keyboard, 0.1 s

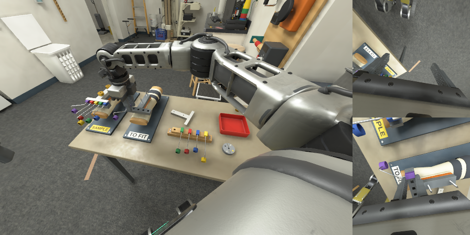R -202 346 390, 0 100 3, 21 -3 98, 22. L -345 189 58, 0 100 0, -86 0 -51, 110. Base. Head -31 47. Camera 1284, 0 73 68, 100 0 0

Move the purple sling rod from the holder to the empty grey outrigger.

R> x12
